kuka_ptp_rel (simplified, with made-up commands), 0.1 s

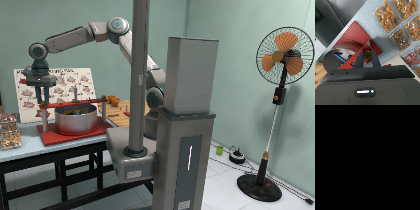R joints -24 44 60 92 -41 68 -64, 313 479 173, 0 0 -100, 39 92 0, 22. Torso joints 402. Base. Camera -785 361 489, 89 -36 -29, -35 -93 7

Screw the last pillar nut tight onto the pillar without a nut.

PTP_REL {A1 -0.97, A2 -0.95, A3 -1.92, A4 -0.17, A5 1.72, A6 -0.56, A7 10.96}
GRIP(0.5)
SET_torso({t1 -1.1})
